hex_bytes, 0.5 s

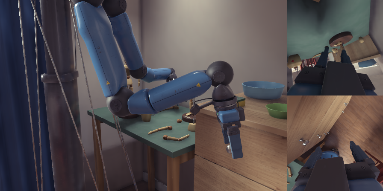R 261 332 732, 22 98 -2, -9 0 -100, 94. L 214 393 1510, 24 64 -73, 88 -46 -11, 42. Base. Camera 474, 0 23 97, 100 2 0

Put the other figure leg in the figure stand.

8008008008008008000008C46706A3BF5B51B728E9800800800
